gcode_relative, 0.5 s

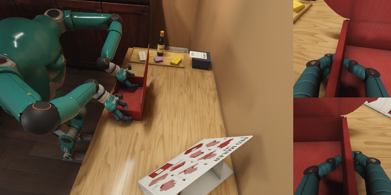R 543 -173 805, 69 -8 -72, -3 -100 8, 7, tips 0 -9 142, 12 15 147, -12 15 146. L 552 70 801, 70 13 -70, 12 -99 -7, 4, tips 0 9 143, 12 -11 146, -12 -12 145. Base. Camera 660 -678 1499, -4 68 -73, 100 8 3

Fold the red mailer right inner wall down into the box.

T1 G91 G1 X0.5 Y-0.6 Z10.2 A3.5 B0.0 C-0.3 S43.0
T1 M100 (thumb) 0.0 -23.2 3.4
T1 M100 (index) 0.0 23.7 2.2
T1 M100 (middle) 0.0 20.5 2.4
T2 G91 G1 X0.2 Y-1.9 Z10.0 A-3.7 B-0.5 C-7.6 S8.4
T2 M100 (thumb) 0.0 19.7 8.8
T2 M100 (index) 0.0 -16.9 6.2
T2 M100 (middle) 0.0 -17.3 6.0
